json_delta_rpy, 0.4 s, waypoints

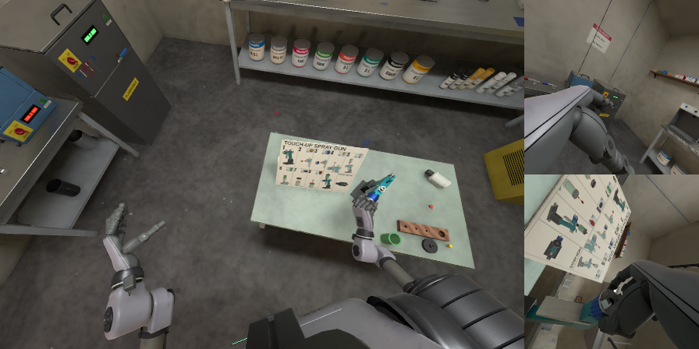R 233 -526 199, 45 -89 0, 85 43 30, 25, tips 14 18 124, 23 73 126, 5 44 63, -12 43 56, -28 41 51. L 383 286 452, 78 -52 -36, -61 -77 -22, 96, tips 15 12 123, 26 -105 124, 5 -106 125, -16 -106 122, -40 -102 103. Base. Head -18 69. Camera 213 -17 958, 34 -11 -93, -31 -95 0

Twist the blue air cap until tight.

{"right": {"position": {"x": -0.6, "y": -1.1, "z": -0.9}, "rotation": {"roll": 3.2, "pitch": -6.8, "yaw": -0.7}, "grip": 0.11, "thumb": {"thumb_x": 3.1, "thumb_y": 10.6, "thumb_z": -1.3}, "index": {"index_x": -0.9, "index_y": -11.4, "index_z": -2.1}, "middle": {"middle_x": 0.0, "middle_y": 0.0, "middle_z": -0.1}, "ring": {"ring_x": 0.1, "ring_y": 0.1, "ring_z": -0.1}, "little": {"little_x": 0.2, "little_y": 0.1, "little_z": 0.0}}, "left": {"position": {"x": 0.0, "y": 0.1, "z": -0.2}}, "base": {"forward": 0.0, "left": 0.1, "turn_left": 0.0}, "head": {"pan": 0.1, "tilt": 0.0}}
